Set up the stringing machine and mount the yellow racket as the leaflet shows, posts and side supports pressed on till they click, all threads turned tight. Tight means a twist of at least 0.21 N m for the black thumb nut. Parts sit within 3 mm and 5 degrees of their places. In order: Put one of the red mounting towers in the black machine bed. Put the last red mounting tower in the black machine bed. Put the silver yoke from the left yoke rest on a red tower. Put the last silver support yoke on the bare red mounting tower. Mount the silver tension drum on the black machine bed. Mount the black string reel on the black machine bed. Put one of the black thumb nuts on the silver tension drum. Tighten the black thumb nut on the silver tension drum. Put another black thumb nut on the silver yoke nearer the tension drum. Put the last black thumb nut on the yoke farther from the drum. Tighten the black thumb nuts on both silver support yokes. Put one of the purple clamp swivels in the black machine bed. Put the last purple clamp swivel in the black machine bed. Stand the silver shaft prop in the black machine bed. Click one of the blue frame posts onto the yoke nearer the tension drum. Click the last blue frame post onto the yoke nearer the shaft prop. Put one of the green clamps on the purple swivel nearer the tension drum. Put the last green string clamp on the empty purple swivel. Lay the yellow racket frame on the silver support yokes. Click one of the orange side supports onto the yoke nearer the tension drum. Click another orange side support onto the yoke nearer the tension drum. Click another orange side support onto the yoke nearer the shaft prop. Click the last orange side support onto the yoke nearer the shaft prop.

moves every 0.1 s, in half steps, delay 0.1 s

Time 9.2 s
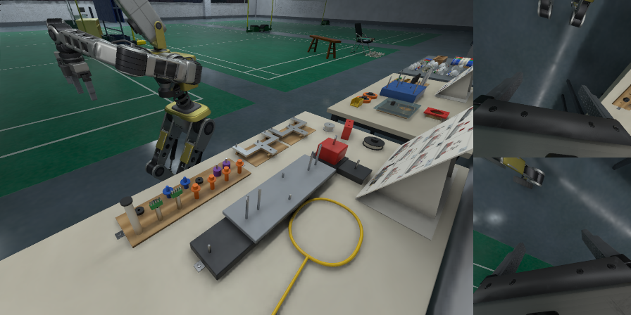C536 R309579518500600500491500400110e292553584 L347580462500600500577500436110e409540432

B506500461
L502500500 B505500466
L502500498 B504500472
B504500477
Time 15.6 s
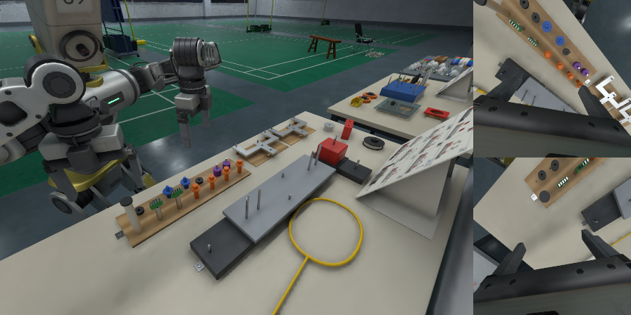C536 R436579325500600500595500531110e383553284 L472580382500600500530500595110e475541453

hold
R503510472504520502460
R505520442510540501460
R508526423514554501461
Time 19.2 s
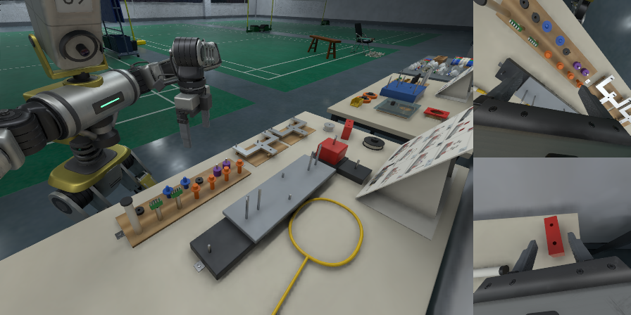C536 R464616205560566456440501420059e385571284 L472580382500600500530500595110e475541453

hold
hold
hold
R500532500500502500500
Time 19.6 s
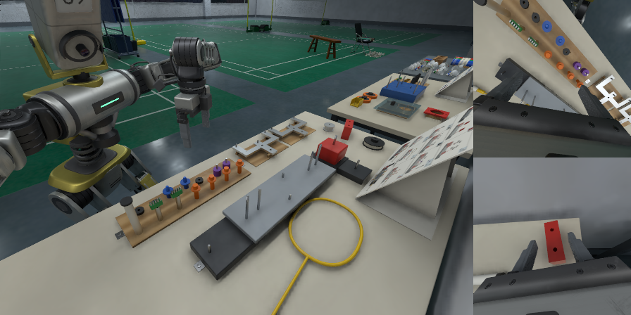C536 R465617204562564454440500420059e386572284 L472580382500600500530500595110e475541453

R500564500
R500566500
R500550500
R500526500
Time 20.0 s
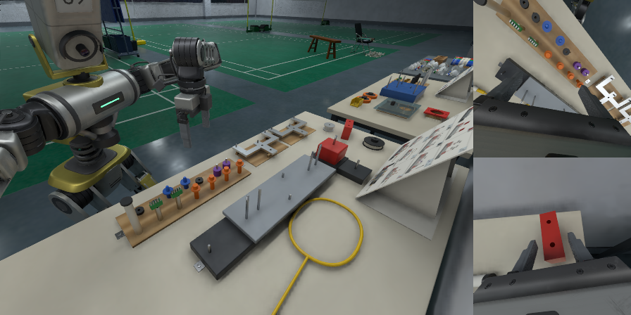C536 R465628204561564454440501420059e390578286 L472580382500600500530500595110e475541453

R500508500
hold
hold
R500500500500500502460
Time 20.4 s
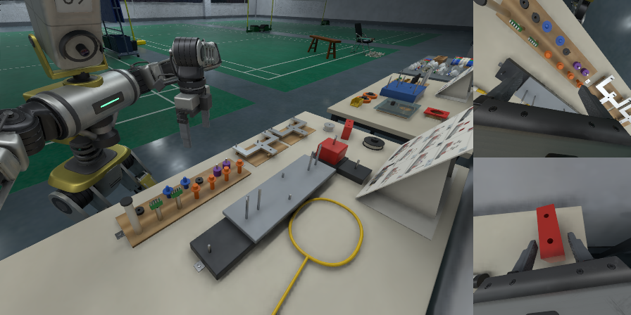C536 R465631204561564454440500420059e390579286 L472580382500600500530500595110e475541453

R500500500500500502460
R500500500500500500460
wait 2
R500498500
R500494502
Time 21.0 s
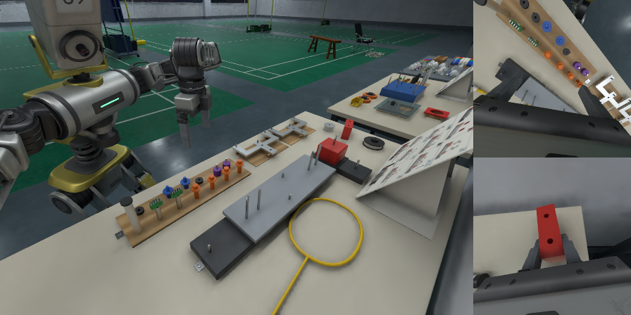C536 R465631204561565454440500420036e391578286 L472580382500600500530500595110e475541453

R505478516500494500500
R512460533500488498500
R521456561498482498500
R529462589498476498500
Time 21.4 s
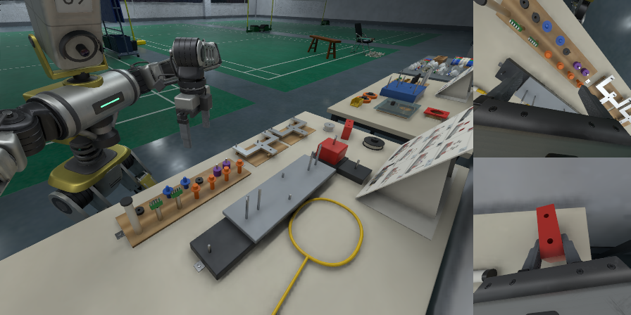C536 R467625209563565458445500417036e382574284 L472580382500600500530500595110e475541453

R533468602500472498500
R533470602500472500500
R535470602500472500500
R536470604502472498500
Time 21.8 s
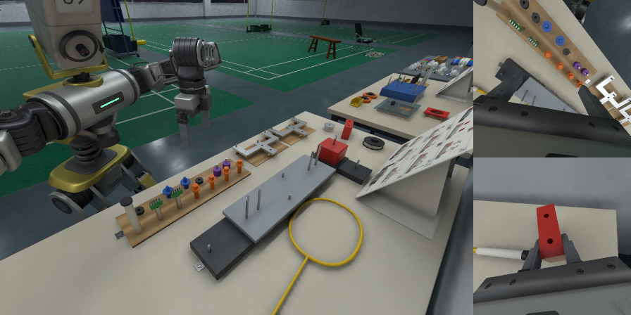C536 R473620228570565469460499408036e375570283 L472580382500600500530500595110e475541453

R534470604502472498500
R534470604500472498500
R535468602500472498500e504486498
R533470602500472500500e510488499
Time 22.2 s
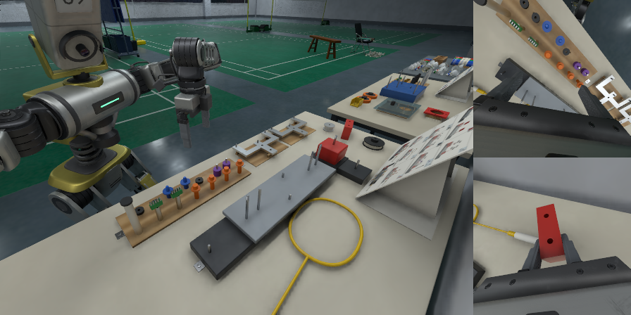C536 R482613254575565487483500401036e372568283 L472580382500600500530500595110e475541453

R533470602500472500500
R532472604500472498500
R534470604500472498500
R531472602500472498500
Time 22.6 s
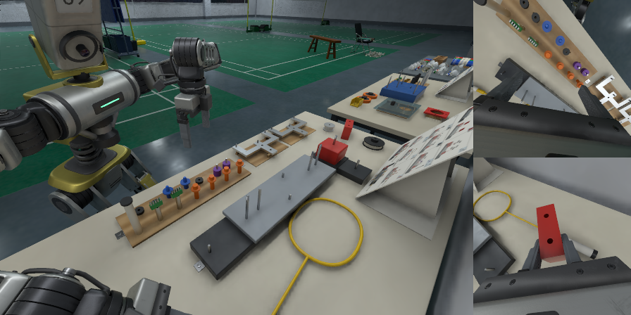C536 R488608274576565501502500400036e375567283 L472580382500600500530500595110e475541453

R531470602502472498500
R529472603500472500500
R529472603500472500500
R529472601502472498500e546490508
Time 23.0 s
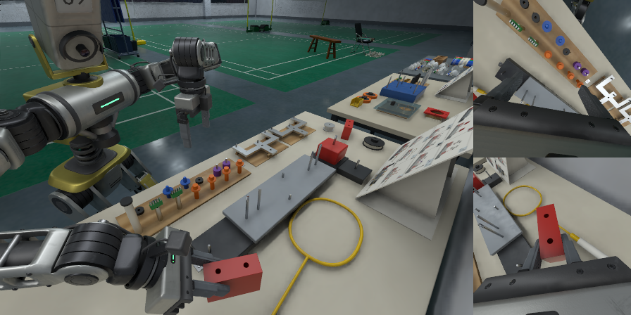C536 R496601300573565520526500403036e385567284 L472580382500600500530500595110e475541453

R529470601502472498500
R527470603500472498500
R527472603500474498500
R527472601500474500500
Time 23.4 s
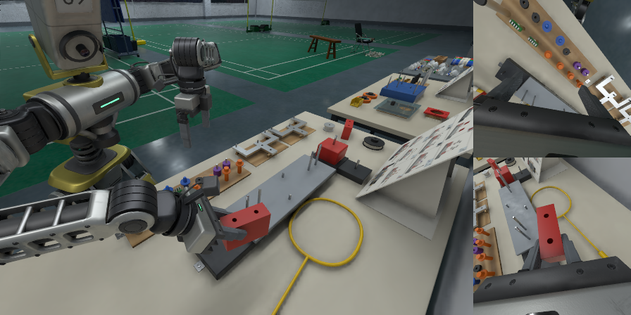C536 R502596320569564534544500410036e394565286 L472580382500600500530500595110e475541453

R529474601500472500500
R527476597502474498500
R520492575502480498500
R513504551500486498500
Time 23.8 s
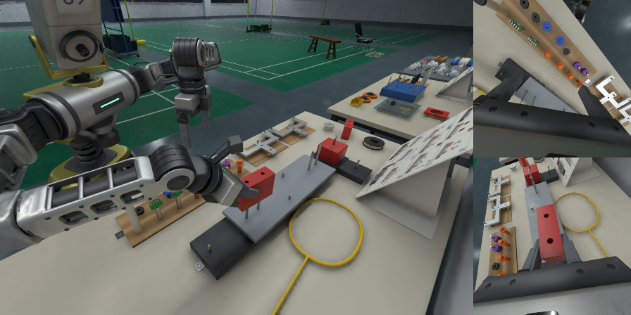C536 R509591343560565547562500421036e408564292 L472580382500600500530500595110e475541453

R507508526
R502506508502498500500
hold
hold
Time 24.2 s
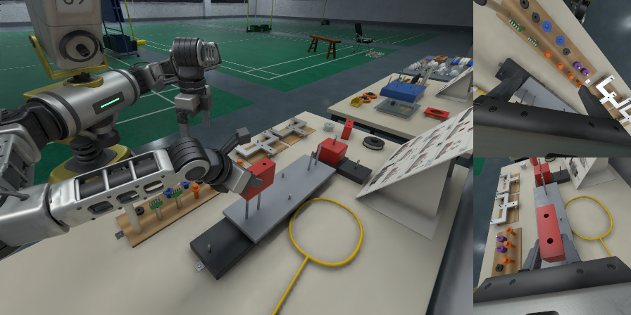C536 R511592350557564551567500426036e413565295 L472580382500600500530500595110e475541453

R500498500500500498500
hold
hold
R496500500
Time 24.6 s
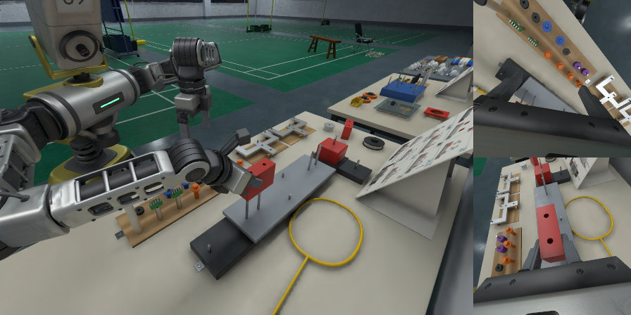C536 R511592350557564551567500426036e413566295 L472580382500600500530500595110e475541453

R494504500500500498500
R496506500
R496506500498498498500
R496506500
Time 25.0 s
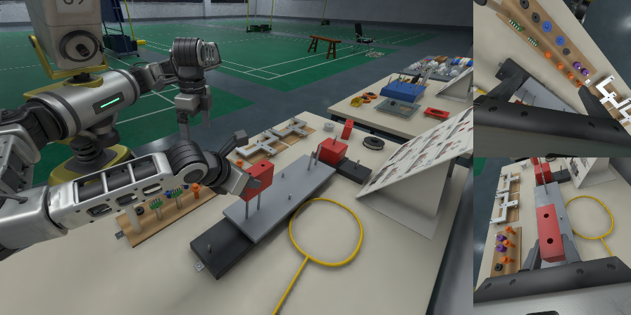C536 R510594350557564551567499426036e412566294 L472580382500600500530500595110e475541453

R498506500
R500506500
R500506500
R500508500
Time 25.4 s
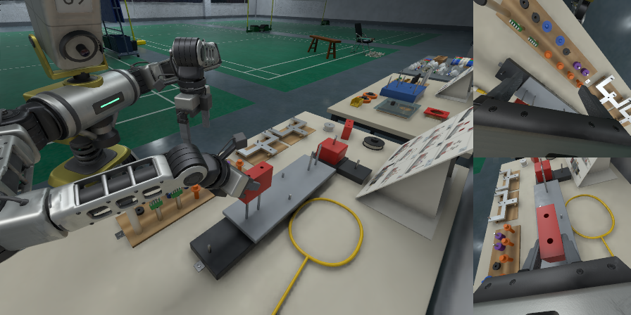C536 R510595350557564551568498426036e412567294 L472580382500600500530500595110e475541453

R500508500e498494498
R500508500e496498498
R500506500
R498508500
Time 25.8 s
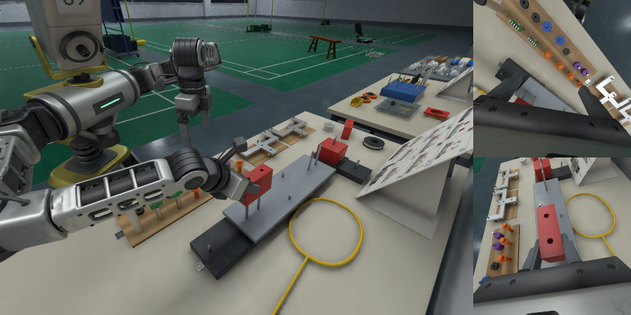C536 R510598350557564551568498426036e412567294 L472580382500600500530500595110e475540453

R498508500
hold
hold
R500528500
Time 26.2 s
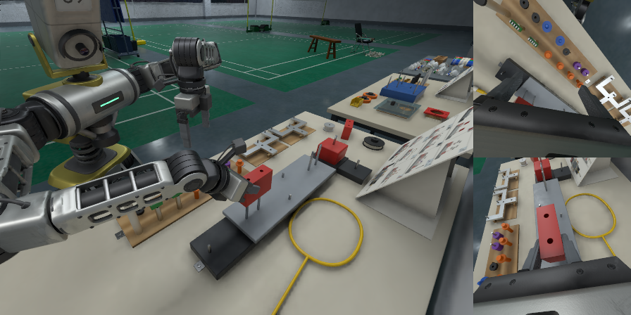C536 R510598350558564551567498426036e411567294 L472580382500600500530500595110e475540453

R500548500
R500570500
R500590500
R500550500
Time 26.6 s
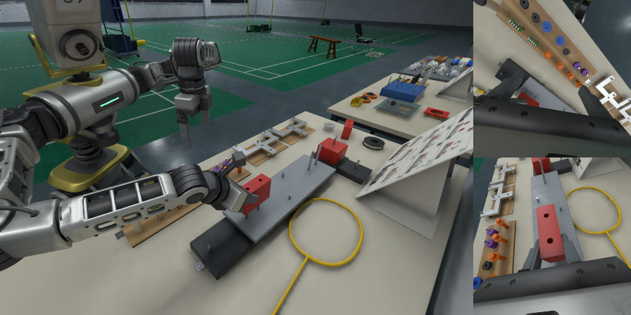C536 R510609350557564551568499426035e411571294 L473580382500600500530500595110e475540453

R498544500
R498544500
R498536500
R498516500
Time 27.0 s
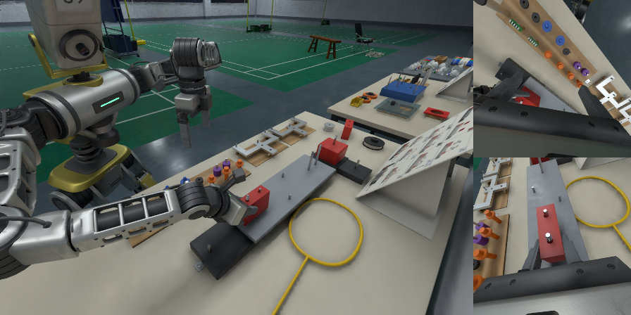C536 R510618350557564551567498426036e411576295 L472580382500600500530500595110e475540453

R498510500
hold
hold
R500500500
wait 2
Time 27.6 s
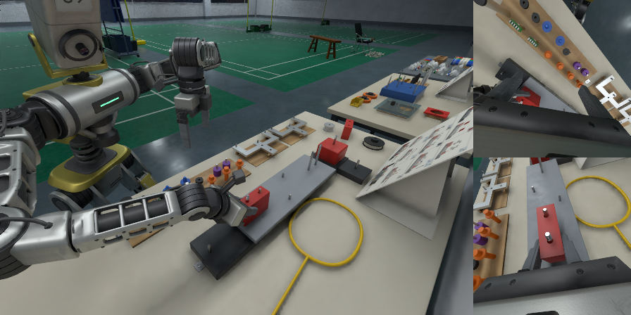C536 R510618350557564551568498426036e411576295 L472580382500600500530500595110e475540453

hold
R500498500
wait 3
R500498500500500500524
R500500500
hold
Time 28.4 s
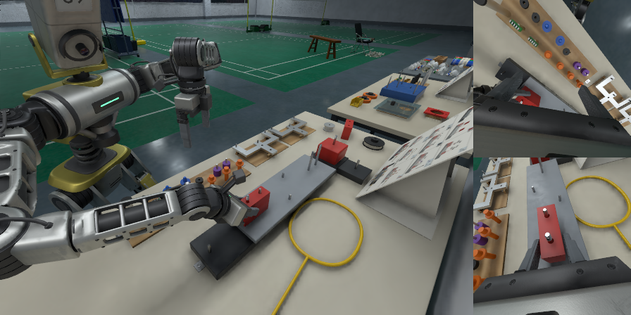C536 R510618350557564551568498426058e412576295 L472580382500600500530500595110e475540453

hold
hold
R498488500
R498466500
R488444497496496504500
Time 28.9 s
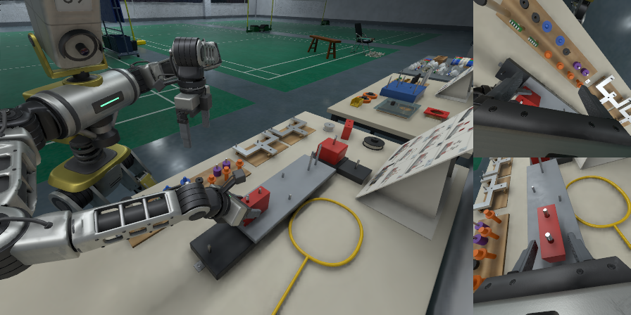C536 R510617350557564551568498426060e411576295 L472580382500600500530500595110e475540453

R472434491489490511500
R449438485483484517500
R427454478479480519500
R410466473477480519500
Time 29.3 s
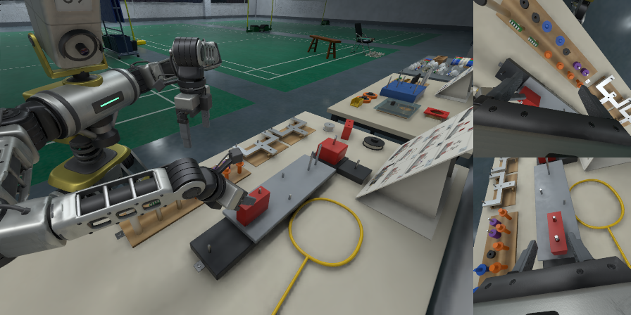C536 R503604348549572550573498431060e410568293 L472580382500600500530500595110e475540453

R404472469477478521500
R402476469475478521500
R402476469473478519500
R402476467473478517500
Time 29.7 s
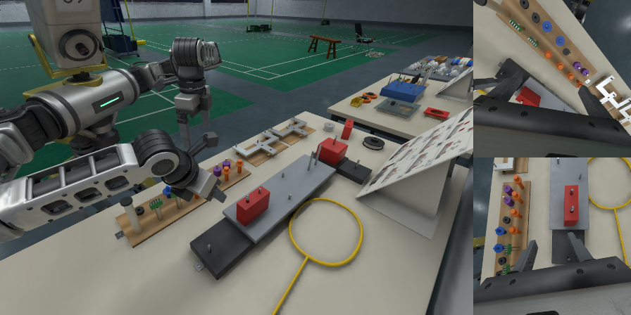C536 R483597342530586542583498444060e402561289 L472580382500600500530500595110e475540453

R404476465473478515500e459472488
R404474465473478515500
R404474467473478515500
R404474467471476514500
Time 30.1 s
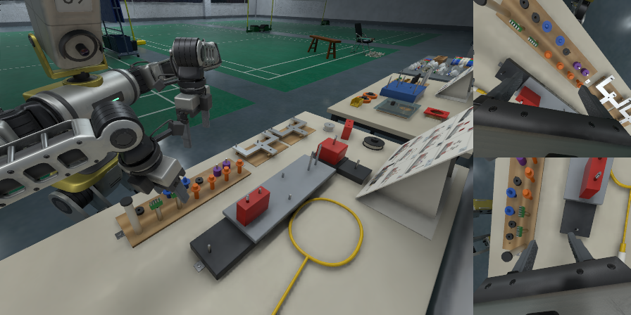C536 R459590334512596524592498460060e390555286 L472580382500600500530500595110e475540453

R406474465471478512500
R416476468473480511500
R431480474476484509500
R457486484486488505500
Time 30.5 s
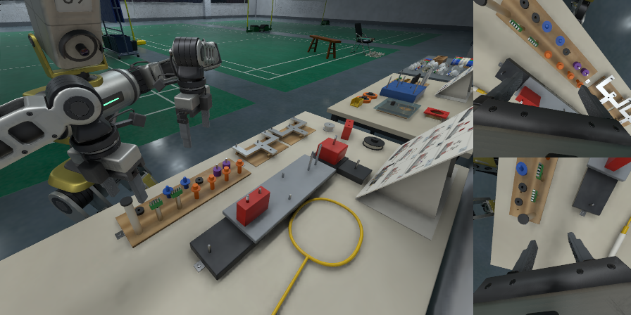C536 R441585327503600506597499474060e383553284 L472580382500600500530500595110e475540453

R482494493
R496500498498500502500
hold
hold
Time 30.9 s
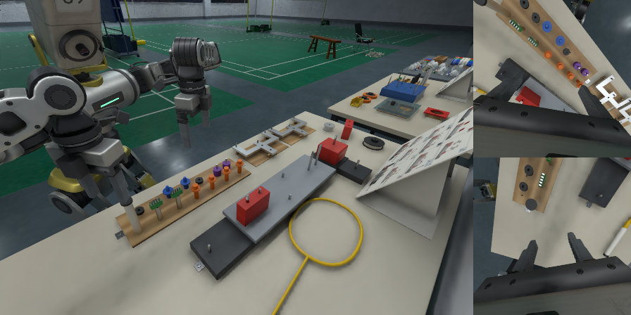C536 R435583325501600500598499479060e381553284 L472580382500600500530500595110e475540453

B498500504
B492500513
B483500525
R500498502 B475499538
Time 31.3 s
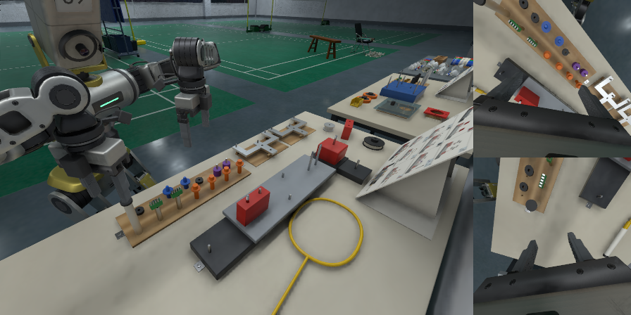C536 R436584326500600500598500480060e382553285 L472580384500600500528500596110e473540455

R500498502500498500500 L498498502 B468498549
L500500502 B462498558
B458498565
R498500502 B455497570
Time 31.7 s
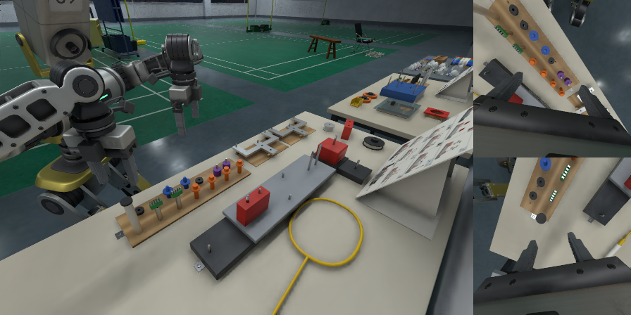C536 R435584339500600500600500495060e388553290 L462580401500600500514500599110e453540472

B453497573
R500500500 B452497574
B453497572
B456497569
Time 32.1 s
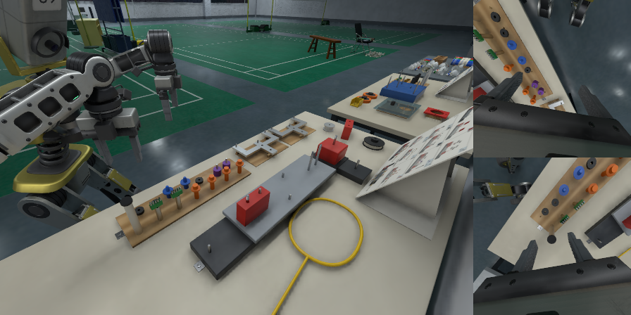C536 R429584358500600500598500518060e395553300 L442580425500600500491500600110e417541491

B460497563
B466498554
B472499544
R502500498 B479499534
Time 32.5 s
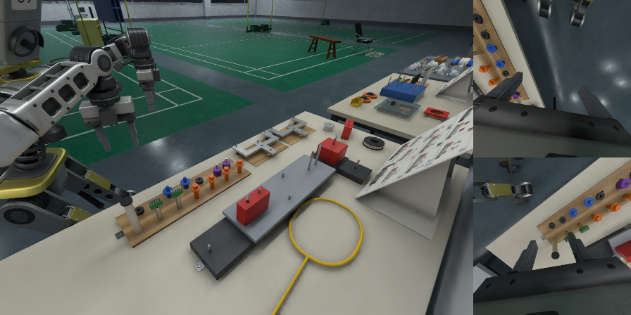C536 R421583373500600500593500537060e399553309 L420580441500600500472500596110e384541501

B486499522
R502502498 L502500498 B494500509
R500502498 B502500503
B510500504
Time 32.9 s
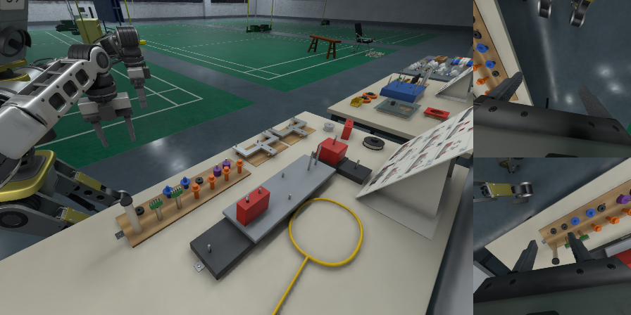C536 R418583378501600500590500543060e400553312 L412580446500600500465500594110e371540503

B517500508
B524501511
B531501515
B537501518
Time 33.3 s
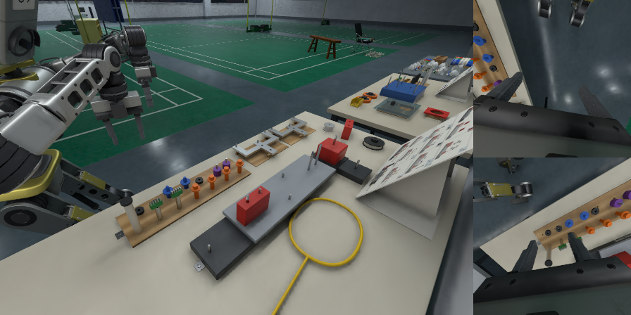C536 R425583382501600500589500545060e408553316 L418580450500600500463500593110e376540507

B543501521
R502500502 B548501524
B553501527
B558501528
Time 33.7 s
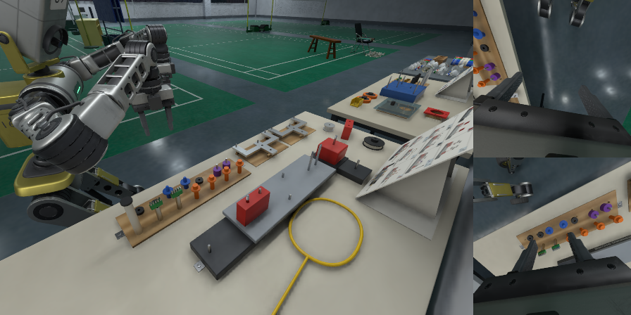C536 R444583397500600500586500551060e432553330 L432580464500600500457500590110e387540518

B562502530
B564502532
B566502533
B569502533
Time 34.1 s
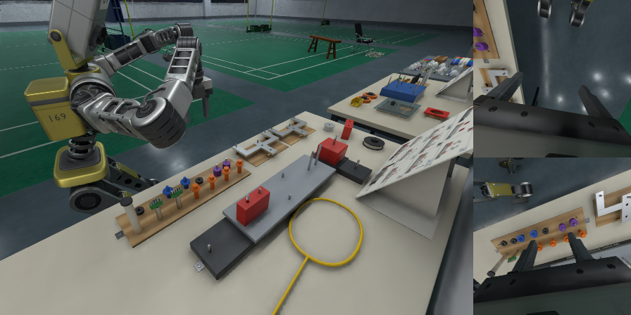C536 R473583423500600500580500560060e473553358 L455580488500600500448500585110e405540539

B570502534
B570502534
B569502534
B568502533
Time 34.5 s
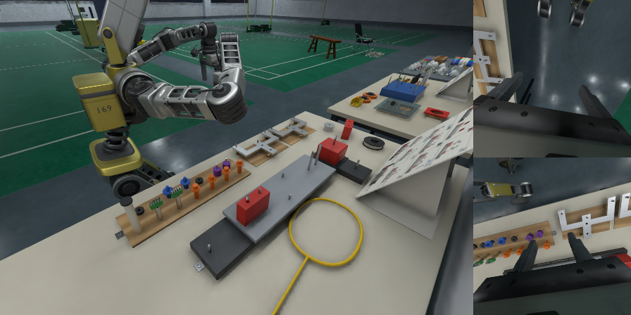C536 R500583452500600500573500568060e507553388 L475580515500600500439500579110e420540560

B566502532
B563502531
B559502530
B556502527
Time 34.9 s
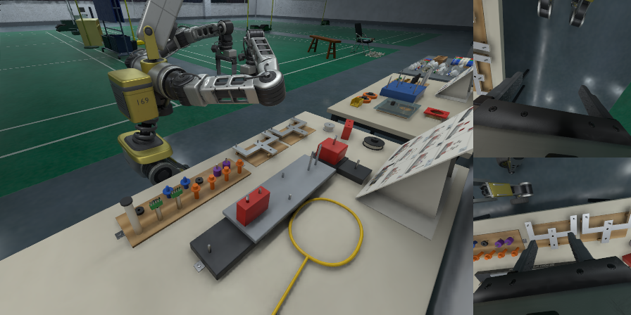C536 R522584481500600500566500575060e534553417 L491580541500600500432500573110e432540581

B551501525
B546501522
B540501520
B534500517
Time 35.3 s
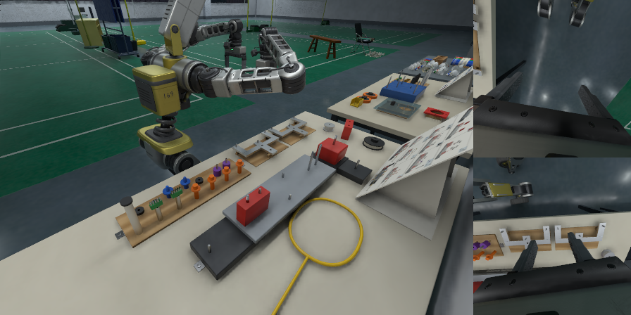C536 R536584503500600500561500579060e549553436 L500580561500600500427500568110e437540593

R500500498 B527500513
B520500510
B513500507
B506500503
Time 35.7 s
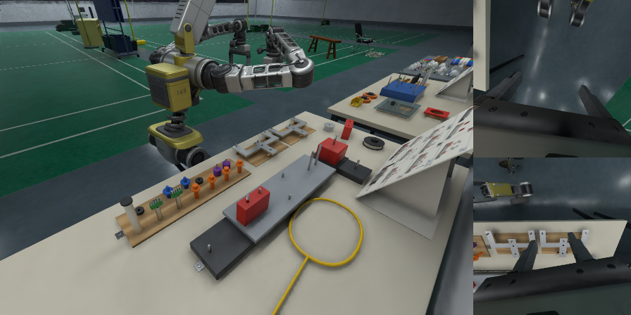C536 R543584517500600500557500582060e560553451 L505580573500600500424500565110e441540603

B502500498
B501500493
B501500487
R500500500 B502500481
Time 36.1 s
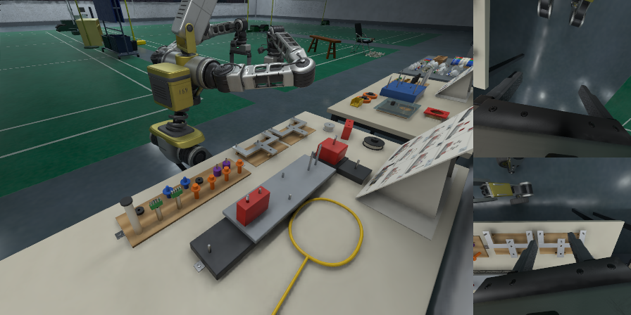C536 R544583517500600500558500582060e560553451 L506580574500600500424500565110e443540604

B503500474
R500500498500502500500 B504500468
L502500498 B505500463
B505500458
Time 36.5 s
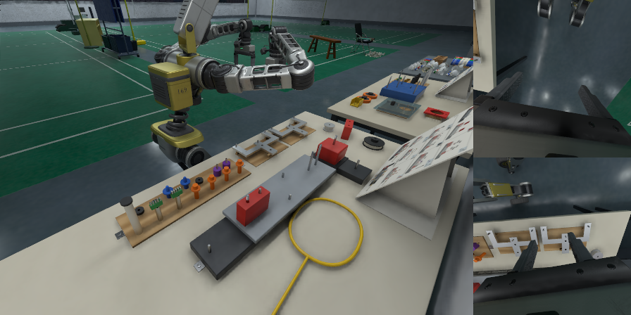C536 R546583510500600500564500577060e557553443 L513580569500600500429500571110e452540605

B506500453
L500500500 B506500447
B506499442
B507499438
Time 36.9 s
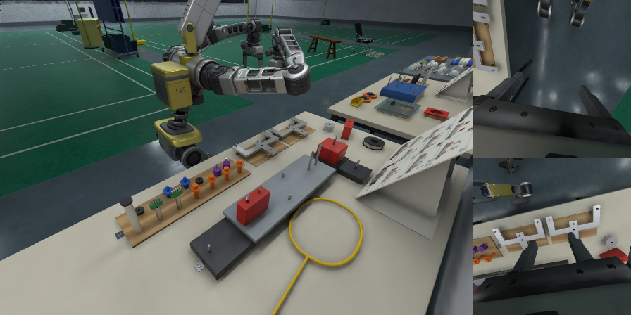C536 R548583494500600500576500564060e546553423 L526580558500600500442500582110e474540602

B508500435
B508500431
R500500500 L500500500 B508499428
B508499425
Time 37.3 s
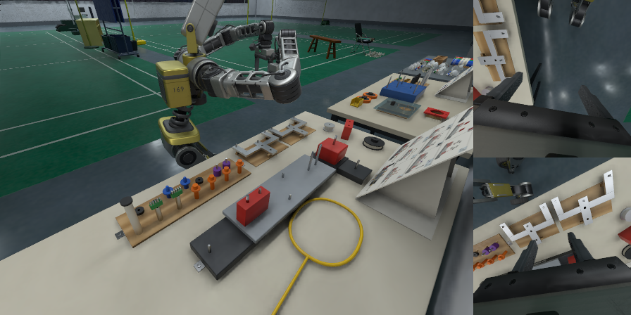C536 R548583474500600500588500547060e531553405 L539580541500600500461500592110e498540595

R500500498 B509499422
B509500420
B509500419
B509499418
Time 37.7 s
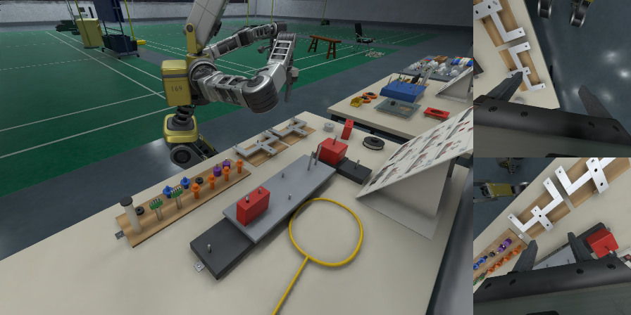C536 R542583453500600500596500527060e514553392 L548580521500600500481500598110e517540585

B509499417
B510499417
B510499418
B509499419
